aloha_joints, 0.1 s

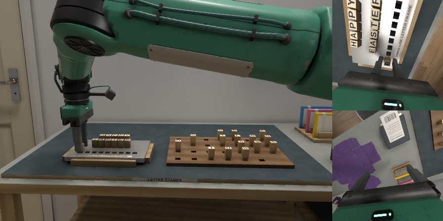R joints 106 8 -87 81 -75 97 -106, 574 64 246, 0 0 -100, 0 100 0, 110. L joints 46 107 -71 70 111 -72 66, 275 874 57, 1 0 -100, -97 -24 -1, 29. Torso joints 577. Base. Camera -357 418 320, 93 30 -22, 30 -95 -1
[0.808, 1.873, -1.240, 1.223, 1.929, -1.260, 1.148, 0.26, 1.847, 0.142, -1.526, 1.417, -1.312, 1.692, -1.844, 1.00, 0.577, 0.000, 0.000, 0.000]

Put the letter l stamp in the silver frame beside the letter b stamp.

[0.804, 1.903, -1.183, 1.293, 1.906, -1.296, 1.210, 0.26, 1.847, 0.143, -1.526, 1.418, -1.312, 1.692, -1.844, 1.00, 0.577, 0.000, 0.000, 0.000]
